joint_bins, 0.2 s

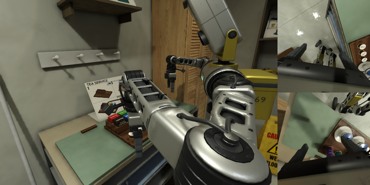R joints 124 93 -112 131 -83 99 19, 292 -356 196, 0 1 -100, -33 94 1, 110. L joints 84 78 -72 130 96 -99 79, 320 294 198, 0 0 -100, 44 -90 0, 110. Torso joints 455. Base. Camera 169 664 501, 33 -89 -31, -94 -33 -4

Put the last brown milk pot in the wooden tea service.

128 133 130 127 128 132 123 255 128 128 128 128 128 128 128 255 128 128 128 128
